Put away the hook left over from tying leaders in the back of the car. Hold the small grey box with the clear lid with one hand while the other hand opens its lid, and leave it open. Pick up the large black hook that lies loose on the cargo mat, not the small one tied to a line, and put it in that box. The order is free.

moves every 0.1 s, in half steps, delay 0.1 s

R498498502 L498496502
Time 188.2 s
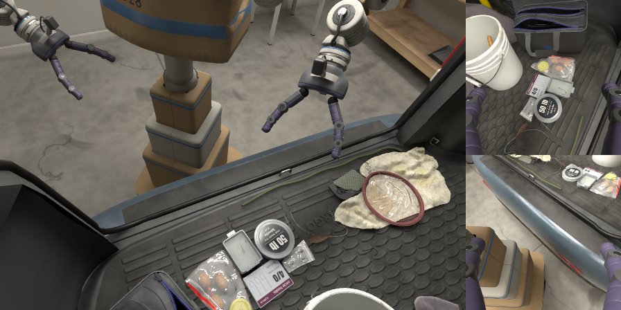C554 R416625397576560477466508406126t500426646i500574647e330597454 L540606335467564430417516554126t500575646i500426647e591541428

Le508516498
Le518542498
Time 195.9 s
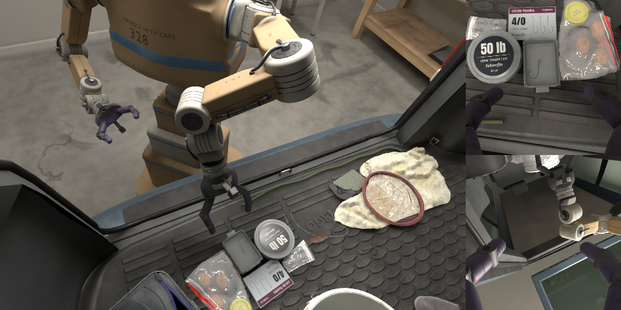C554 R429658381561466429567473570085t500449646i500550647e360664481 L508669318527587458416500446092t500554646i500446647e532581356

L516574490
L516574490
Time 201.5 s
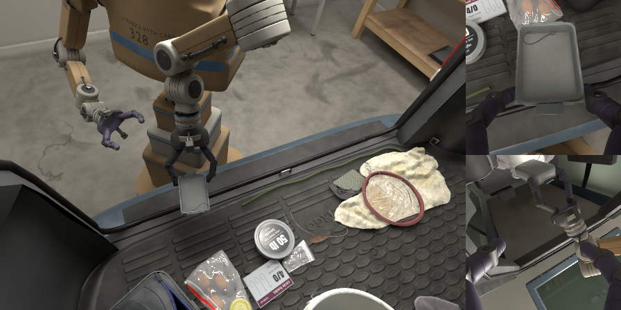C554 R435658376569466436558474577085t500449646i500550647e361665472 L482657342507586450401500486065t500547646i500466646e514561365

R509498494500494500500 L416474575500538500500e445476532
R509498494500494502500 L413476574502538500500e448480534
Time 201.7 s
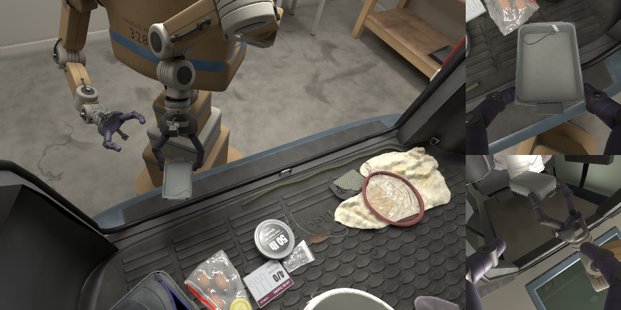C554 R436658375570466438556474578085t500449646i500550647e361665470 L473654350500586449400500500065t500547646i500466646e508557369

R509498494 L415476573502538502500e454484534
R507496496500496500500 L415476573500538502500e456484536
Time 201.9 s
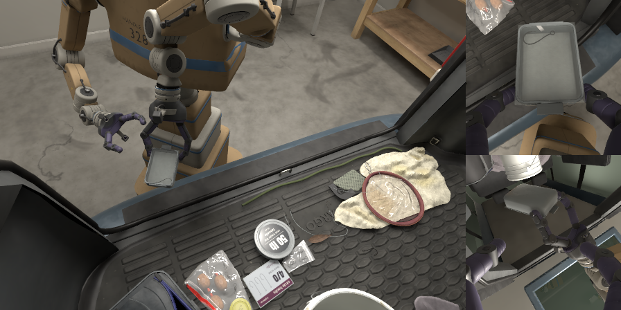C554 R436658375572466439555474579085t500449646i500550647e361665469 L463652358494587450401501513065t500547646i500466646e502555373

R506498499 L428480564500534500500e462490531
R504498499 L445484549500526500500e474494522
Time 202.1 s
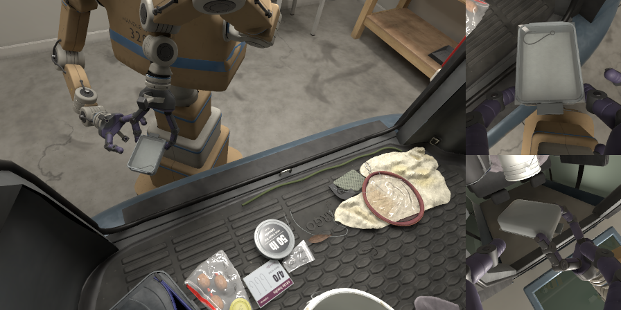C554 R437658374572466440554474580085t500449646i500550647e361665467 L454650365487586451404501527065t500547646i500466646e497553378

R503498497 L465488530502516502500e486498513
L486494513
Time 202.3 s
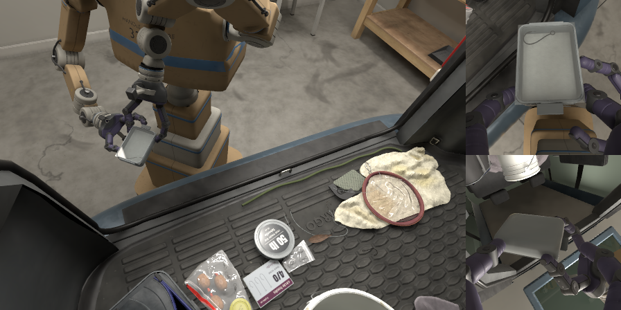C554 R437658374572466440554473580085t500449646i500550647e362665467 L449648370483587453406501535065t500547646i500466646e493552381

hold
L502498502
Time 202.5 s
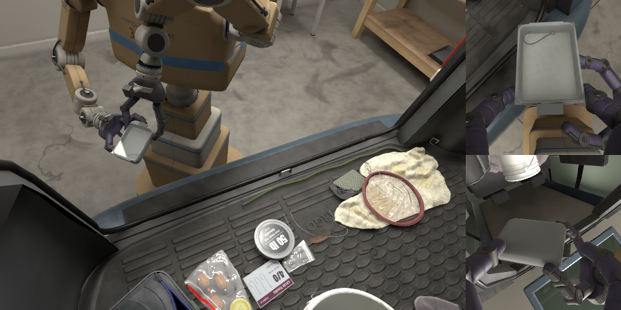C554 R437658374572466440554473580085t500449646i500550647e362665467 L448648371482587454407500536065t500547646i500466646e493552381

hold
hold
hold
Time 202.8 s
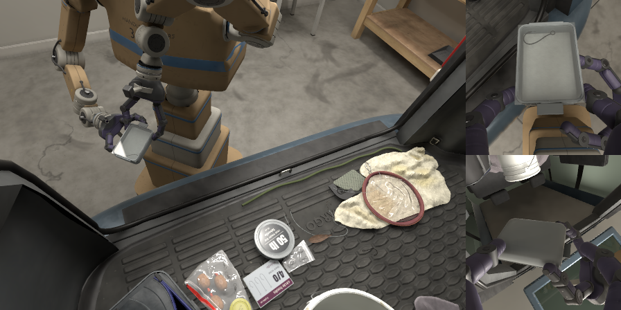C554 R437658374572466440554473580085t500449646i500550647e362665467 L448648371482587454407500536065t500547646i500466646e493552381

L504498499
hold
hold
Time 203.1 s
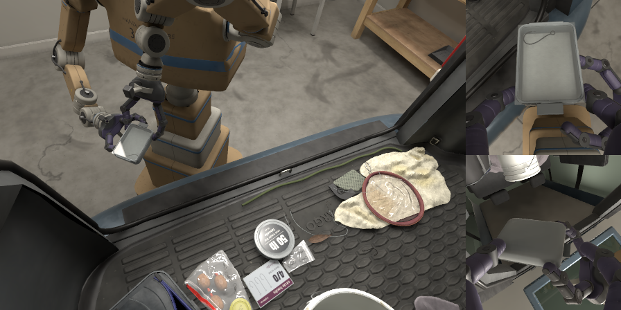C554 R437658374572466440554473580085t500449646i500550647e362665467 L448648371482587454407500536065t500547646i500466646e493552381

hold
R512488489506500501500 L502498502498500500500
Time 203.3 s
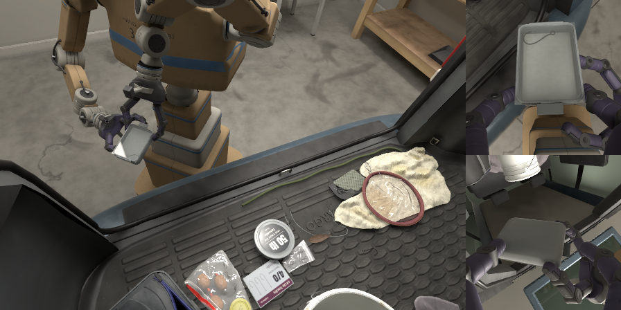C554 R437658374572466440554473580085t500449646i500550647e362665467 L448648370482587454407500536065t500547646i500466646e493552381

R519480475514500499500
R520478467512502498500
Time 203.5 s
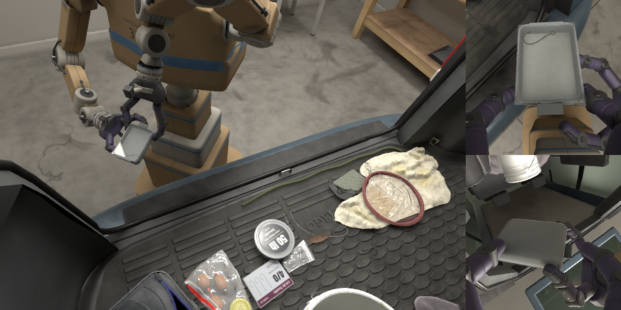C554 R439657372572468439554471579085t500449646i500550647e362665466 L448648371482587453407500536065t500547646i500466646e493552381

R514480470510502498500
R508480480511502496500
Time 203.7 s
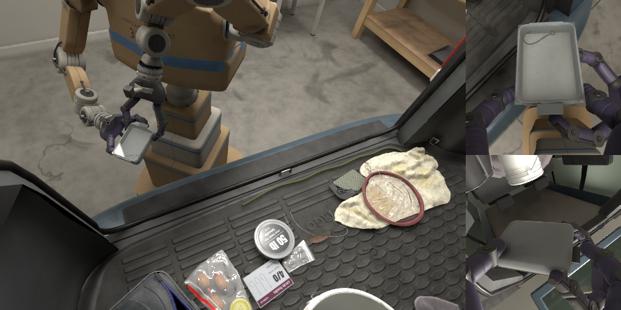C554 R440655368572469437554467578085t500449646i500550647e363665464 L448648370482587453407500536065t500547646i500466646e493552381

R505480493514500489500
R502478500521502481500
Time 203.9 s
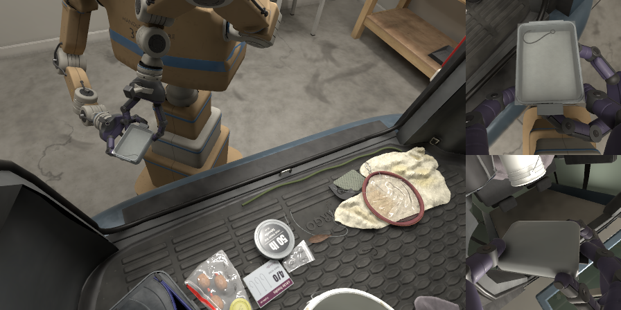C554 R441653366571471436553462576085t500449646i500550647e364665462 L448648370482587453407500536065t500547646i500466646e493552381

R502474502524506479500
R502474502525510474500t500501500i500502500
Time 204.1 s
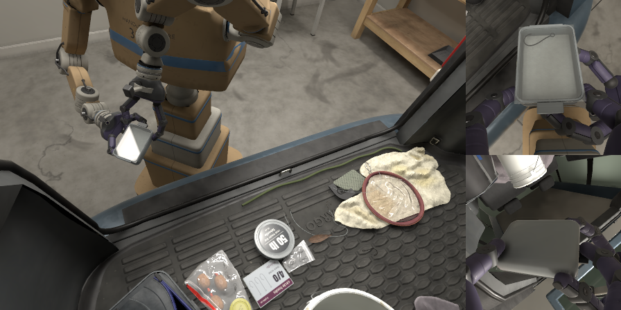C554 R441652366568471433551453572085t500448646i500550647e365666464 L448648370482586453407500536065t500547646i500466646e493551381

R505488503527510474500i500501500 L502500502
R505492503520508479500
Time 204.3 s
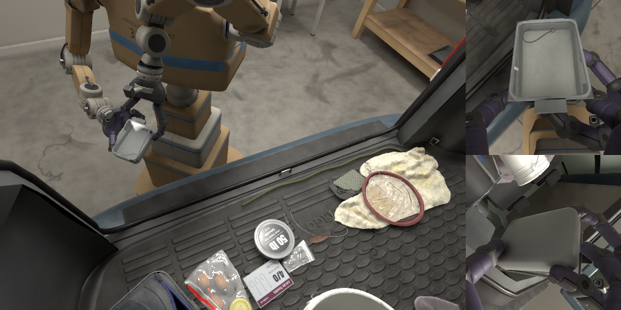C554 R441650366563472428549442565086t500448646i500550647e368667466 L448648370482587453407500536065t500547646i500466646e493552381

R505494503514506487500
R503496503507504492500t500501500
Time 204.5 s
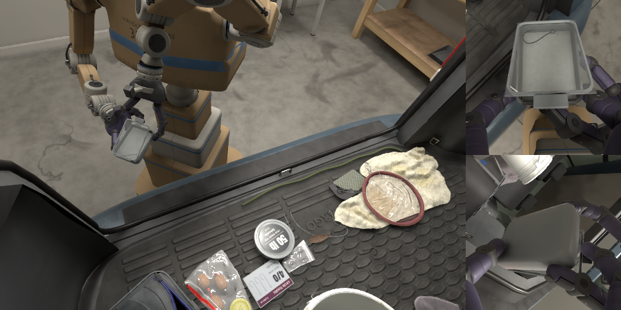C554 R441649366559472424546434560085t500448646i500551647e371669469 L448648371482587453407500536065t500547646i500466646e493552381

hold
Rt500501500
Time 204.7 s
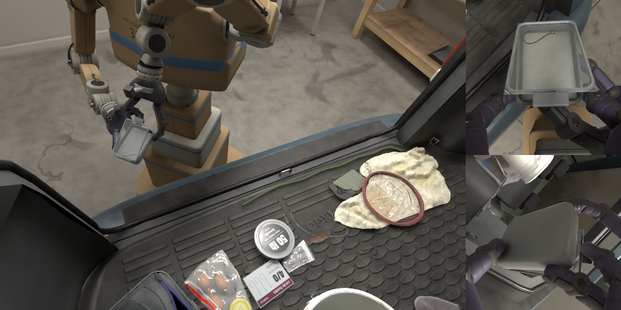C554 R441649366558473423545432558085t500449646i500551647e372669470 L448648370482587453407500536065t500547646i500466646e493552381

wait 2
Rt500501500
hold
R504498501
hold
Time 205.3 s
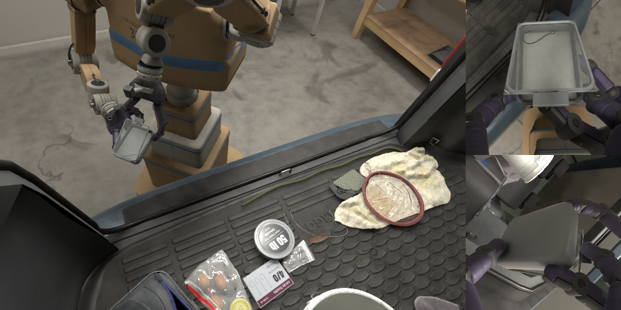C554 R441649366558473423545432558085t500449646i500551647e373669470 L448648370482587453407500536065t500547646i500466646e493552381

hold
hold
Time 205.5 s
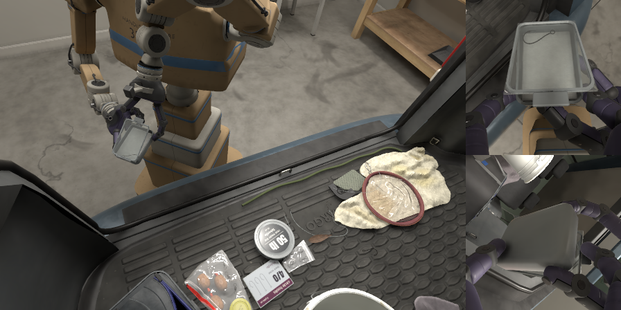C554 R441649366558473423545432558085t500449646i500551647e373669470 L448648370482587453407500536065t500547646i500466646e493552381

R489504523500494500500t500488500i500512500
R473512545500486498500t500486500i500513500
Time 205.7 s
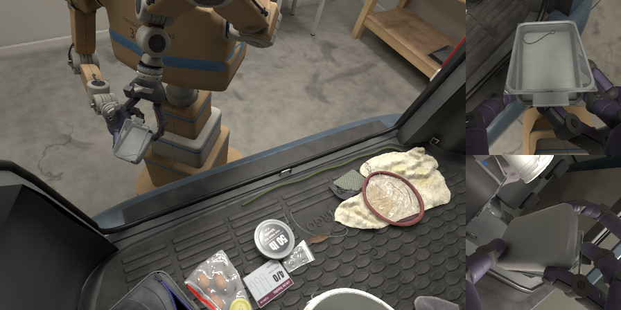C554 R441649367558472423545432558085t500449646i500551647e373669470 L448648370482587453407500536065t500547646i500466646e493552381

R456516552502478500500
R443516547504472501500t500495500
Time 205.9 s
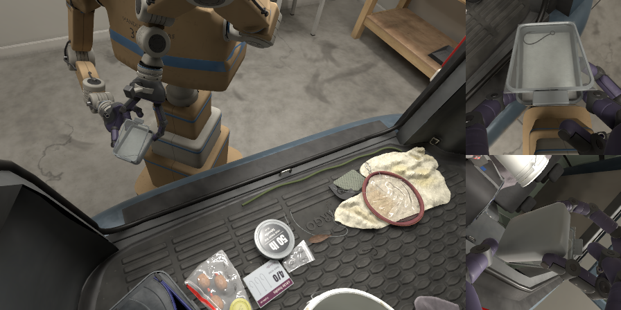C554 R438651372562472427541432561106t500438646i500561647e369668473 L448648370482587453407500536065t500547646i500466646e493552381

R437514522505466505500
R438510495508462509500i500501500
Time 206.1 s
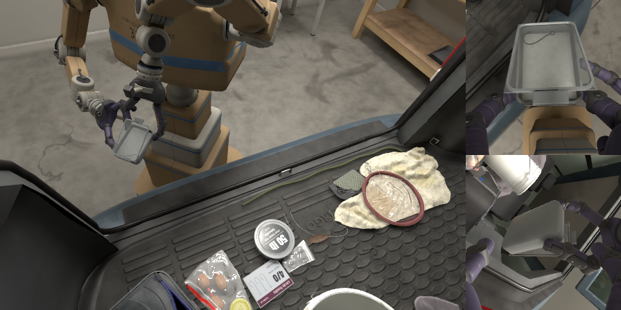C554 R432653377570474433535431563111t500435646i500563647e361665475 L448648371482587453407500536065t500547646i500466646e493552381

R456508464509462512500
R478508443509462514500
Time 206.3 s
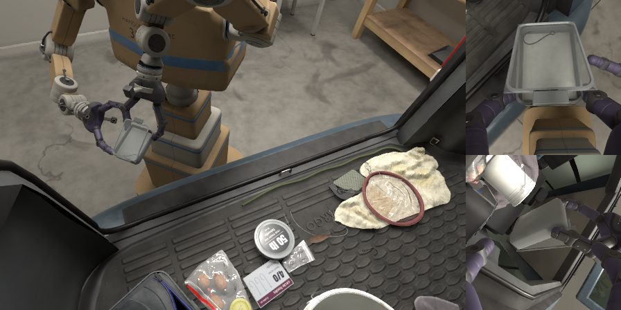C554 R425655375579479443529430565112t500435646i500564647e353660472 L448648370482587453407500536065t500547646i500466646e493552381

R498506433509464514500
R513502434508468517500
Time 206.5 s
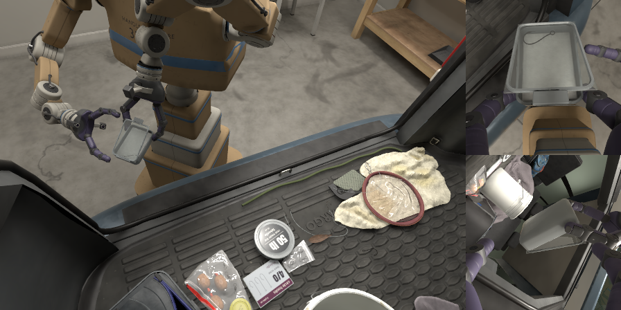C554 R424656369587484453523429567112t500435646i500564647e349655461 L448648370482587453407500536065t500547646i500466646e493552381

R532498448508478517500
R548496467505488515500
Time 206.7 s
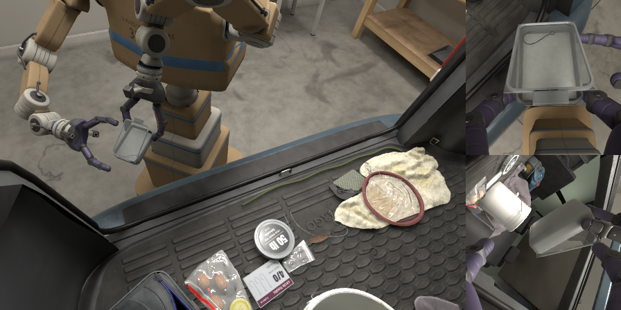C554 R426656362592490463520429567112t500435646i500564647e349650448 L448648370482587453407500536065t500547646i500466646e493552381

R551496481505492513500
R546496484505494513500
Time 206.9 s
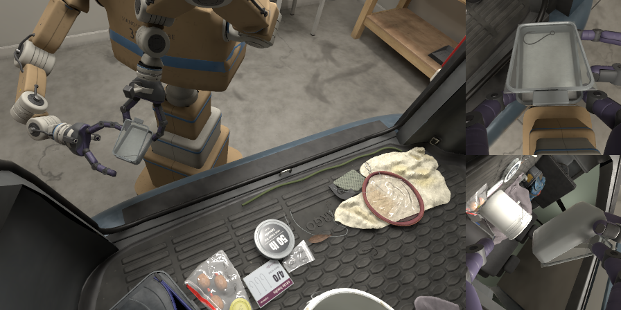C554 R431657360594495466520428567112t500435646i500564647e351647441 L448648370482587453407500536065t500547646i500466646e493552381

R529496490
R511494496
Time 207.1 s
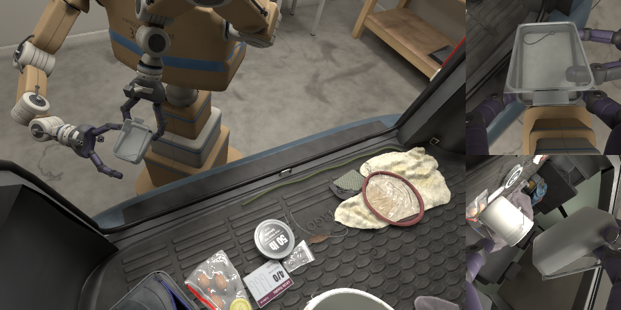C554 R435656358595499468522428566112t500435646i500564647e353645437 L448648370482587453407500536065t500547646i500466646e493552381

R501480496506500499500
R498464488511500496500
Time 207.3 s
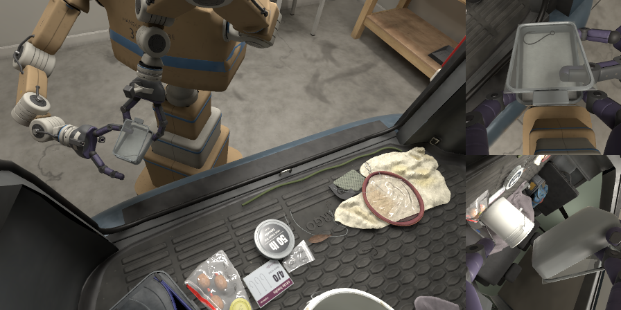C554 R435656357595500468522428565112t500435646i500564647e354645436 L448648370482587453407500536065t500547646i500466646e493552381

R495456477521500493500
R491458465527500492500
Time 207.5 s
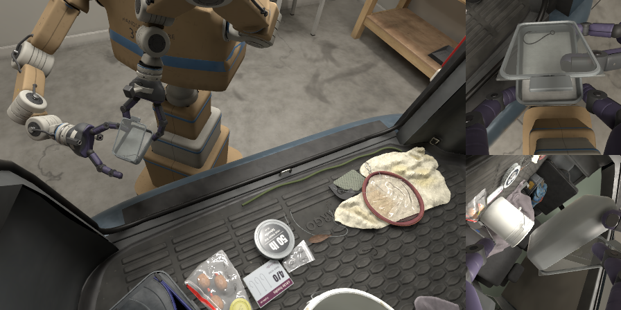C554 R435652356595500468520424561112t500435646i500564647e354644435 L448648370482587453407500536065t500547646i500466646e493552381

R487468458529500492500
R484480454529500490500
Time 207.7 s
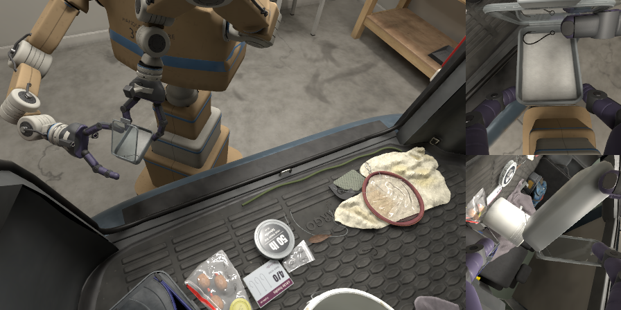C554 R433648351595500468518417553112t500435646i500564647e355641431 L448648370482587453407500536065t500547646i500466646e493552381

R484494452529500490500
R483506450529502492500
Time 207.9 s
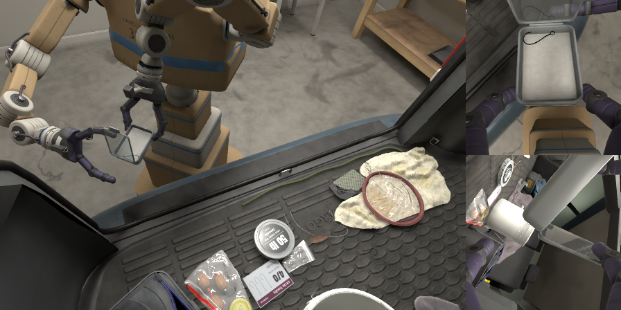C554 R431647346595499468514411544112t500435646i500564647e356638427 L448648370482587453407500536065t500547646i500466646e493552381

R484520454529502492500
R486528462527500492500
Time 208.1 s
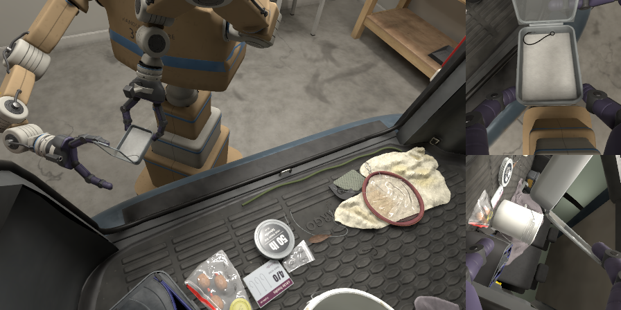C554 R429648341595500468511407535112t500435646i500564647e360634422 L448648370482587453407500536065t500547646i500466646e493552381

R490526471521500493500
R492520481516502497500
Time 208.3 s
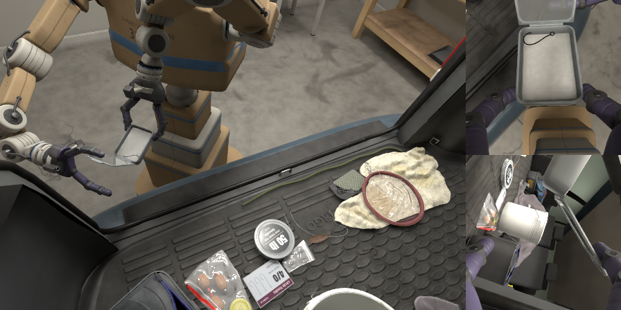C554 R428652337595499468508404526112t500435646i500564647e365629417 L448648370482587453407500536065t500547646i500466646e493552381

R496512493
hold
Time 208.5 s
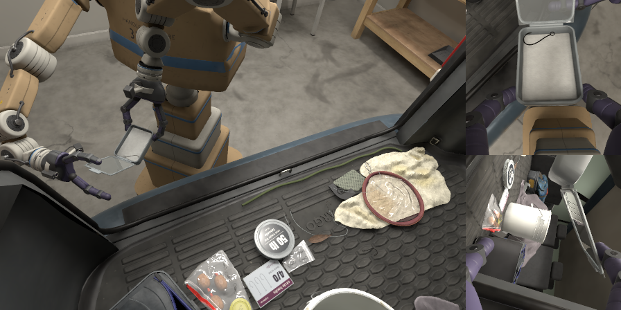C554 R427654335595500468507402521112t500435646i500564647e370627413 L448648370482587453407500536065t500547646i500466646e493552381

hold
hold
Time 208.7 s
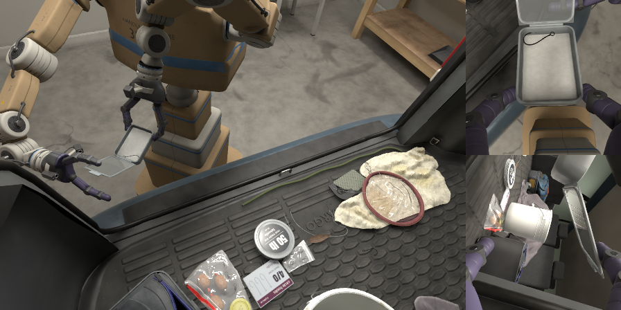C554 R427654335595500468507402521112t500435646i500564647e371626413 L448648370482587453407500536065t500547646i500466646e493552381

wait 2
R501496506
hold
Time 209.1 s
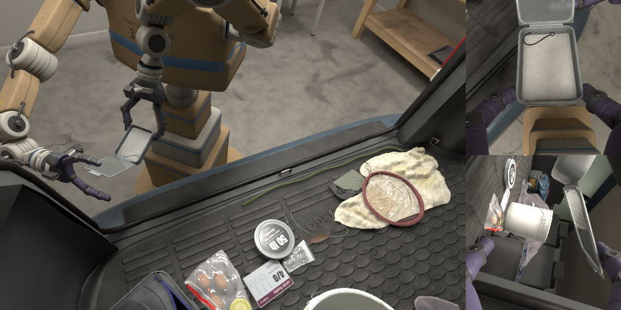C554 R427654335595500468507402521112t500435646i500564647e371626413 L448648370482587453407500536065t500547646i500466646e493552381

hold
hold
R485488517496500501500 L520504488498492500500
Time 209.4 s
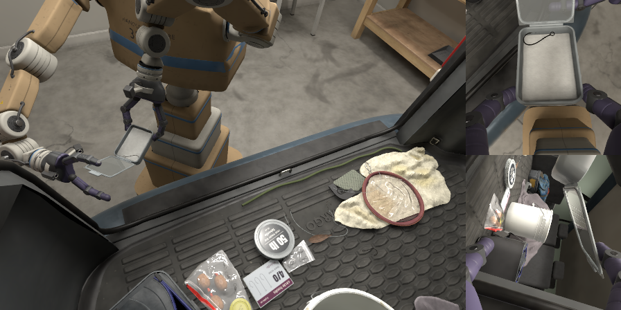C554 R427654335595500467507402521112t500435646i500564647e370627413 L448648370482587453407500536065t500547646i500466646e493552381

R466478532490500502500 L541514471494484501500
R448472546485500505500 L560522455492474500500
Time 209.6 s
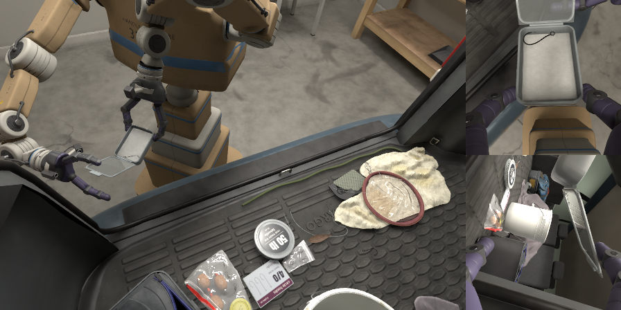C554 R426654336595500467507403522112t500435646i500564647e368627414 L450649369483586453406500534065t500547646i500466646e493552381

R441468551483500508500 L574528445490468500500
R438468554481498506500 L583530439490464500500
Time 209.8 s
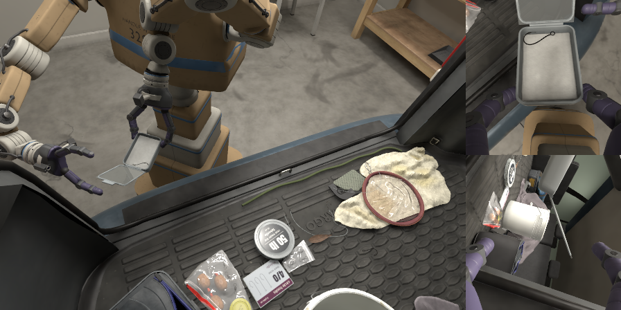C554 R420651340594500467509404527112t500435646i500564647e360629419 L455651364487585449403501526065t500547646i500466646e494553379

R440468556483498506500 L585532437490462500500
R453476557488498502500 L582530435490464500500e510530471
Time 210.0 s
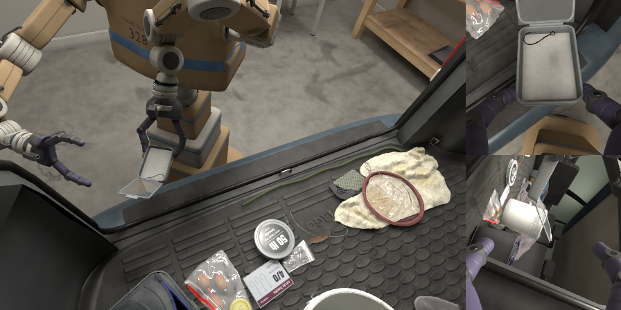C554 R413648345594501467512406533112t500435646i500564647e353631425 L464655358494583445401501513065t500547646i500466646e495556376

R464486561492498502500 L582530435487464499500e510532471
R474492561 L583532437487464499500e515538466
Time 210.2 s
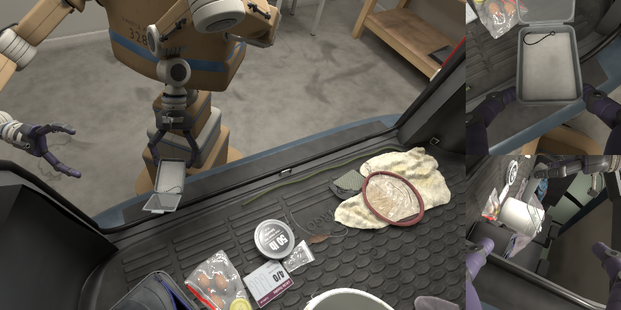C554 R408646351594501467514408537112t500435646i500564647e347632432 L472658350501581442400501500065t500547646i500466646e496559372

R478496560 L583536437490464500500e523544462
R481496555 L579540438492464500500
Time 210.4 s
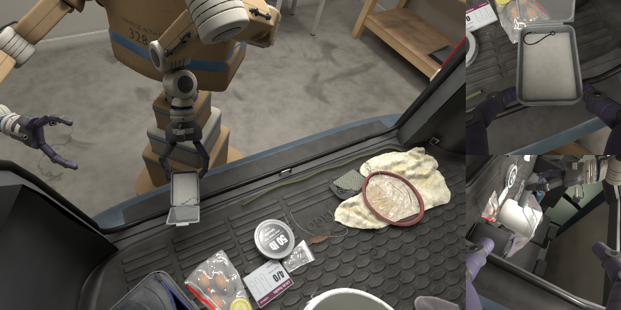C554 R405645357594501467514409539112t500435646i500564647e343634438 L481662344509579439401502487065t500547646i500466646e498563369

R485498546 L574544443494466499500
R492498528 L566550447494470499500
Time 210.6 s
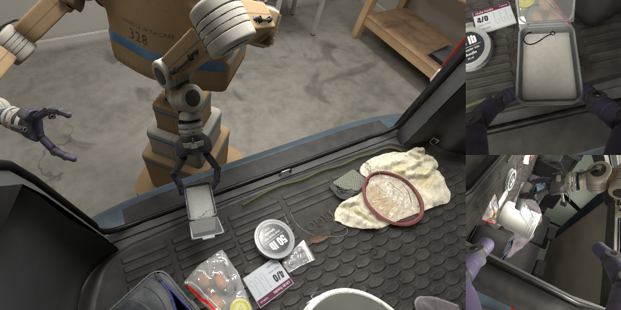C554 R402645363594501467514409539112t500435646i500564647e340636444 L489666337517577439403501474065t500547646i500466646e501567365

L563554450496472501500
L559560451498472500500i500552474
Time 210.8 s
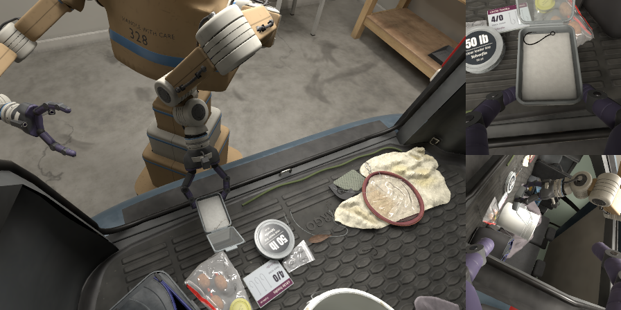C554 R401645366595501467514409539112t500435646i500564647e339637447 L496671331524576440407501463065t500547646i500466646e503573362

R504496501500500500500 L556558453500474500500e537566472
L544552464500482500500e534564476
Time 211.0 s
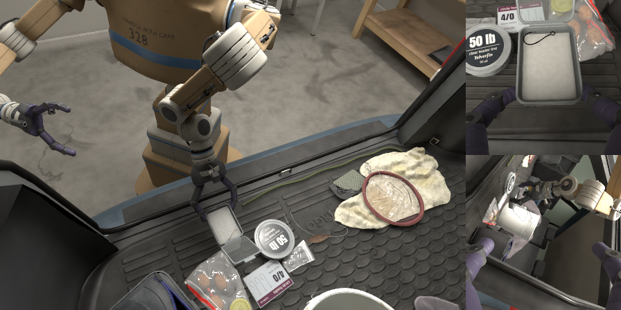C554 R401645366595500468514409539112t500435646i500564647e339637447 L503678326530576442411500454065t500547646i500466646e506579358

L530544477498490500500e525552484
L516538488498494500500e516552488
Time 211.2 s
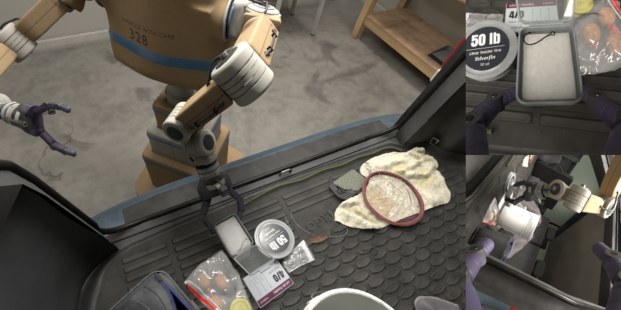C554 R401645366595500467514409538112t500435646i500564647e339637447 L508684321535576445415501447065t500547646i500466646e510585356

L509538492
L507534494
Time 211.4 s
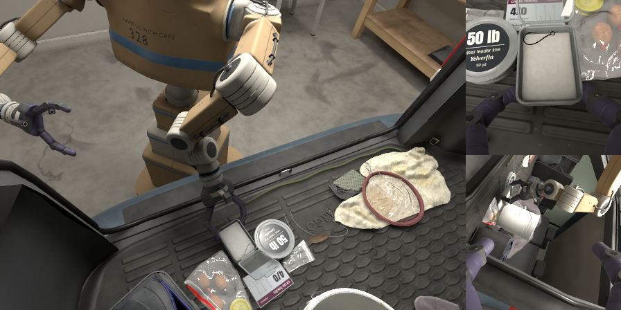C554 R401645366595500467514409538112t500435646i500564647e339637447 L509688320536576446417501445065t500547646i500466646e512590355

L505530497e503532497
L504518499e509524496
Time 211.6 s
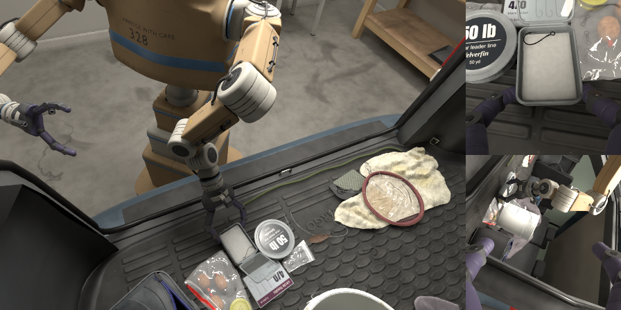C554 R401645366595500467514409538112t500435646i500564647e339637447 L510692319537576446417501444065t500547646i500466646e512594354

hold
L500498502
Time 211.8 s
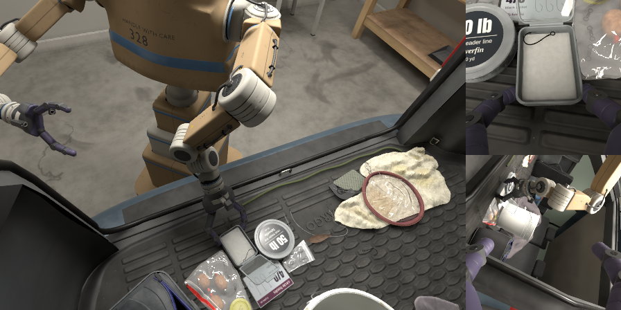C554 R401645366595500467514409538112t500435646i500564647e339637447 L510695318537576446417501445065t500547646i500466646e513597354

hold
hold
